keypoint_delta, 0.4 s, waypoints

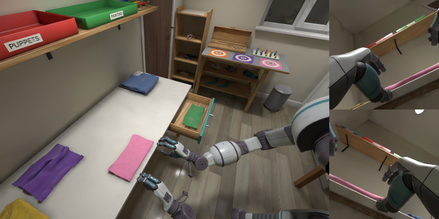R 12 815 531, -93 23 29, -21 -97 11, 60, tips 21 18 153, 30 98 155, 6 99 155. L -75 817 330, -84 24 49, 22 97 -9, 61, tips 21 -18 154, 30 -98 155, 6 -99 155. Base. Camera 1649, 3 68 73, 100 -4 0

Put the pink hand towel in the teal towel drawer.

R450537519493491503501480500t500499500i500501500m500500500 L450537519493489503501478498t500501500i500500500m500500500 B500500500
